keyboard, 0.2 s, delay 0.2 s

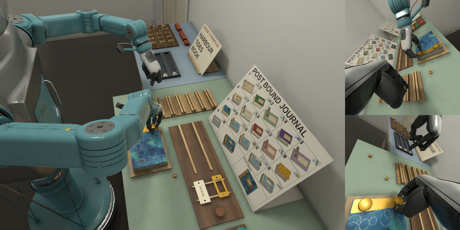R -74 720 590, -6 99 -13, 43 14 89, 18, tips 15 29 124, 21 63 125, 4 60 126. L -81 655 770, 0 100 0, -67 0 74, 0, tips 21 -44 80, 17 -46 124, 6 -44 75. Base. Camera 781, 0 74 67, 100 -1 0

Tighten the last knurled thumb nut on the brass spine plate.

R> e23 x15
